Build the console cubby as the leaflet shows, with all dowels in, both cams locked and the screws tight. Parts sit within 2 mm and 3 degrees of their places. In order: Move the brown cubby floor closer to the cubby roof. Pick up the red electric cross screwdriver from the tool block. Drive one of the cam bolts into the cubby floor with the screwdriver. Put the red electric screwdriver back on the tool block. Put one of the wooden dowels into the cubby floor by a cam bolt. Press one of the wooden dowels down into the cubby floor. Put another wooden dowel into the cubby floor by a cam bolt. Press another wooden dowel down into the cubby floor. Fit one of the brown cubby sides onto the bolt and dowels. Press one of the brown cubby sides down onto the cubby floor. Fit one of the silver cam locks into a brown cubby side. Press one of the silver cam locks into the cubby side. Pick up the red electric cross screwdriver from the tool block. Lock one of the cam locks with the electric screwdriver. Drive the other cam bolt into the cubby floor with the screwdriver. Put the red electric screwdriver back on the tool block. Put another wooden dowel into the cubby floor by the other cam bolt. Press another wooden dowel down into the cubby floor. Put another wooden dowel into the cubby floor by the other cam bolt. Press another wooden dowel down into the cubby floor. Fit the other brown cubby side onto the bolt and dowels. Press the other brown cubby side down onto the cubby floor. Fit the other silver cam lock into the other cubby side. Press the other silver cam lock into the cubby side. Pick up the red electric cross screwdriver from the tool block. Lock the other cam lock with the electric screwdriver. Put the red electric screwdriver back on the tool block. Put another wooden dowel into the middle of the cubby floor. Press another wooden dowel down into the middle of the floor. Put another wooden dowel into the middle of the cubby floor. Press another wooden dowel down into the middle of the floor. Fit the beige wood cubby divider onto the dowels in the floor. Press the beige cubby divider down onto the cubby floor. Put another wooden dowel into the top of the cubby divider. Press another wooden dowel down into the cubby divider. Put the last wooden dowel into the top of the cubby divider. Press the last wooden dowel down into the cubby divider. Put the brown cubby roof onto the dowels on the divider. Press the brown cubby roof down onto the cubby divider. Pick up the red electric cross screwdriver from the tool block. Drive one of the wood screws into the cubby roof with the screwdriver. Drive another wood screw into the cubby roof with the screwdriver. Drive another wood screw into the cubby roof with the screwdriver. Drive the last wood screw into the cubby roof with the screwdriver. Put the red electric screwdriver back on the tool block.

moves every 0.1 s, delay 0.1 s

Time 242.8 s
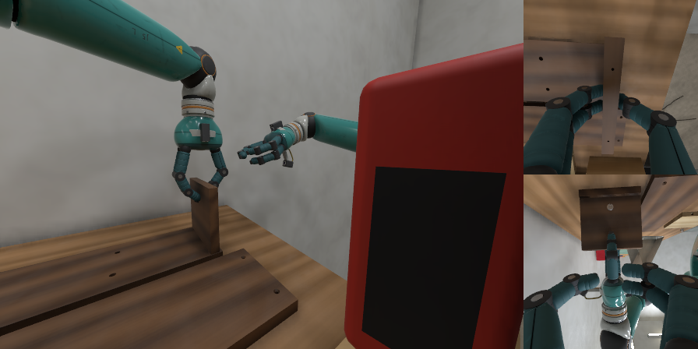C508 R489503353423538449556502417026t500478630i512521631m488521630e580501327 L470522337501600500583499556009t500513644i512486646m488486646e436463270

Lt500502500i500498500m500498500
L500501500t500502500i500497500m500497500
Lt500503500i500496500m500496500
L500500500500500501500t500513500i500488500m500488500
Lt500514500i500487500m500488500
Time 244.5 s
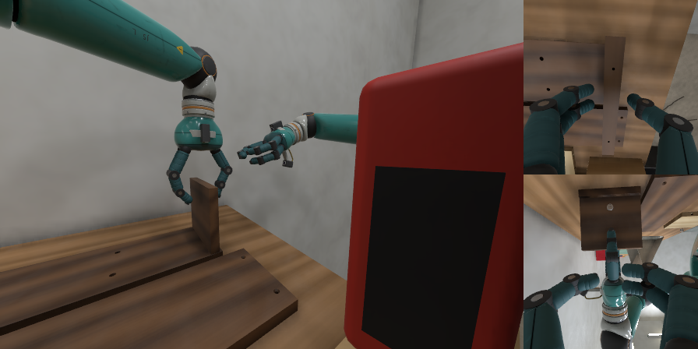C508 R489503353423538449556502417026t500478630i512521631m488521630e584492328 L469522337500600500583500556044t500531645i512470647m488470646e436463270

Re504479502
hold
hold
hold
hold
R500493500502502497500 L500495500
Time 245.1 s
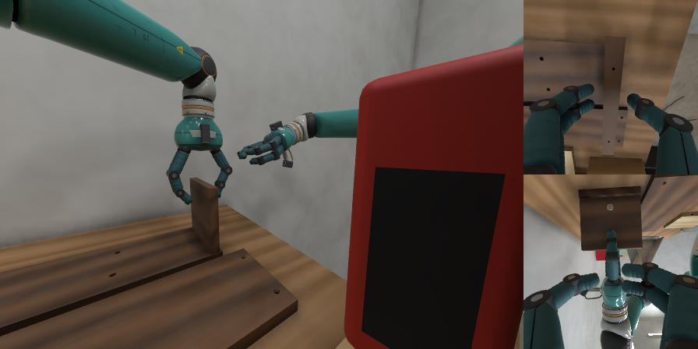C508 R489503353423538449556502417026t500478630i512521631m488521630e585485328 L469523337500600500583500556044t500531645i512470647m488470646e436464270

R500485499504505493500e508486498 L500490500
R501472497508509487500e512478496 L500483500
R501461495510512482500e509467497 L500478499
R501452492511514478500 L500474499
R502451488511516475500 L498475498
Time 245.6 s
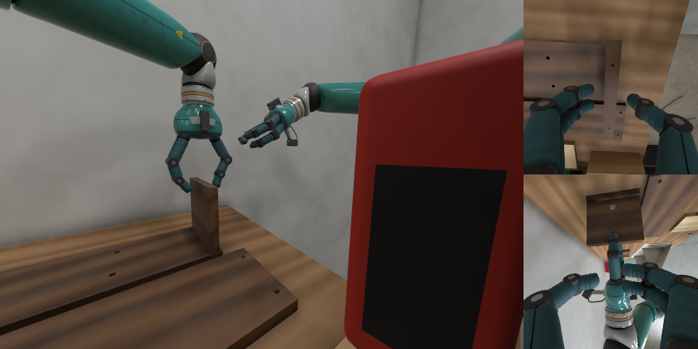C508 R489492352426556463546501411026t500478630i512521631m488521630e589475327 L469516337500600500583500556044t500531645i512470647m488470646e437460270

R505452482510517474500 L489477492
R507455476508517474500 L478477485
R508462469506518473500 L470479479
R510470464504517472500 L467482477
R511479462502516473500e467468504 L469487479
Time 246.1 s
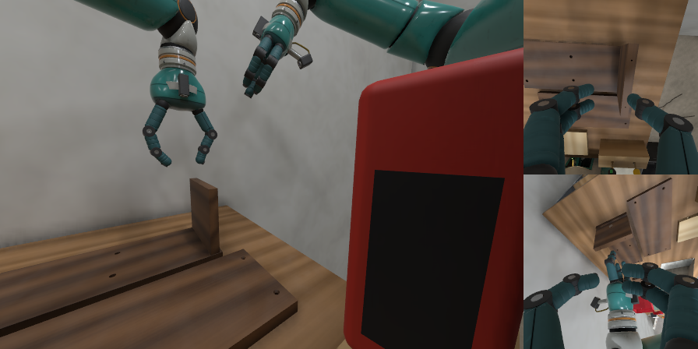C508 R493469341456590495516502401026t500478630i512521631m488521630e581455329 L461503331500600500583500556044t500531645i512470647m488470646e426453265

R512487463501514476500e473467499 L475490483
R510493472500510483500e482475497 L483493487
R506497483500506489500e491484497 L490496492
R503500492499503494500e495491498 L496499497
hold
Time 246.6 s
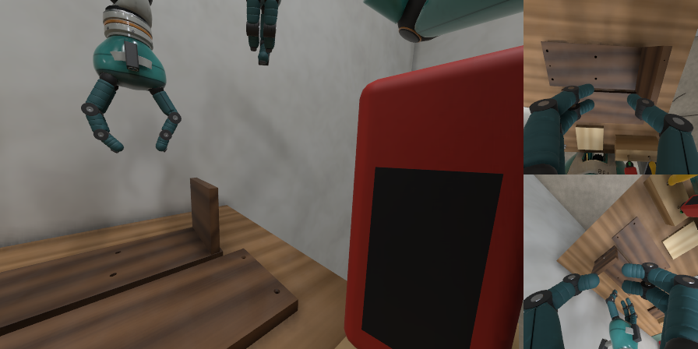C508 R500462325492600503494503400026t500478630i512521631m488521630e569441330 L449498323500600500583500556044t500531645i512470647m488470646e412450258

hold
hold
B500505500
B500512500
B500520499
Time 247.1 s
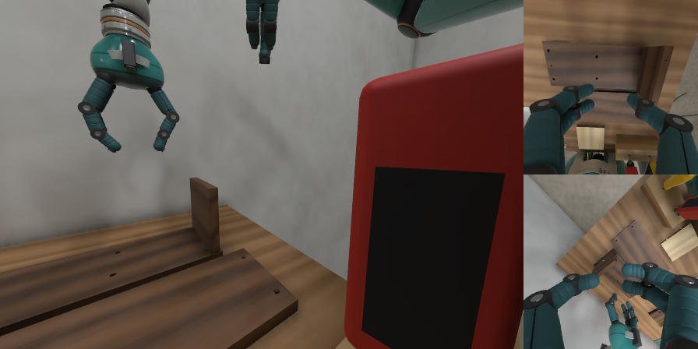C508 R500462324493600502493502400026t500478630i512521631m488521630e568440329 L449498323500600500583500556044t500531645i512470647m488470646e412450258

B500526499
B500530499
B500529499
B500526499
B500521499
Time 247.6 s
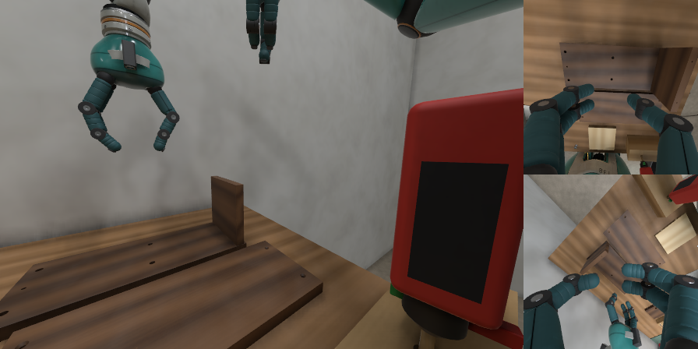C508 R500462324493600502493502400026t500478630i512521631m488521630e569440329 L449497323500600500583500556044t500531645i512470647m488470646e412450258

B500513500
hold
hold
B500500500
Rt500498503i500503503m500503503
